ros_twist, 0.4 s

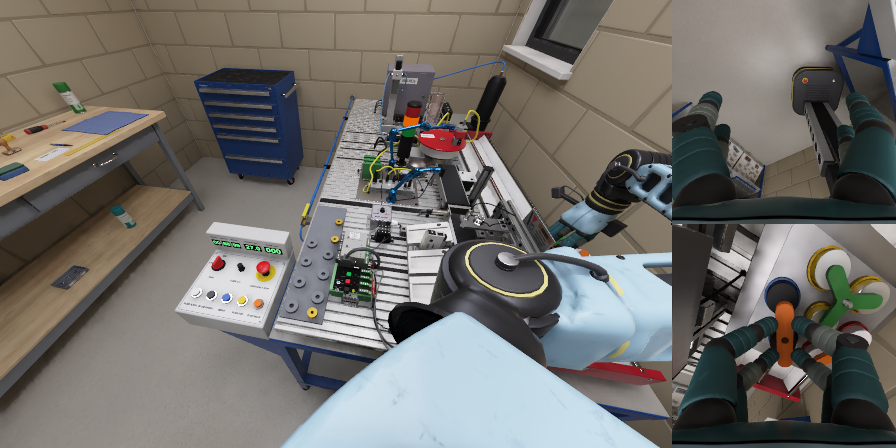R -46 -705 127, 0 0 -100, -44 -90 0, 11, tips 18 -13 131, 19 15 131, -19 15 131, -19 -13 131. L 378 300 305, 0 0 -100, 0 -100 0, 112, tips 19 66 131, 19 -66 131, -19 -66 131, -19 66 131. Base. Head -46 46. Camera 107 -59 573, 49 -50 -72, -72 -70 0

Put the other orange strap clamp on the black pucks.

right_twist: {linear: {x: 0.001, y: 0.006, z: -0.020}, angular: {x: 0.00, y: 0.00, z: 0.00}}
right_gripper: {position: 0.000}
right_thumb: {thumb_x: 0.000, thumb_y: 0.000, thumb_z: 0.000}
right_index: {index_x: 0.000, index_y: 0.000, index_z: 0.000}
right_middle: {middle_x: 0.000, middle_y: 0.000, middle_z: 0.000}
right_ring: {ring_x: 0.000, ring_y: 0.000, ring_z: 0.000}
left_twist: {linear: {x: 0.000, y: 0.000, z: 0.000}, angular: {x: 0.00, y: 0.00, z: 0.00}}
left_gripper: {position: 0.112}
left_thumb: {thumb_x: 0.000, thumb_y: 0.000, thumb_z: 0.000}
left_index: {index_x: 0.000, index_y: 0.000, index_z: 0.000}
left_middle: {middle_x: 0.000, middle_y: 0.000, middle_z: 0.000}
left_ring: {ring_x: 0.000, ring_y: 0.000, ring_z: 0.000}
cmd_vel: {linear: {x: 0.000, y: 0.000}, angular: {z: 0.000}}
head: {pan: 0.00, tilt: 0.00}
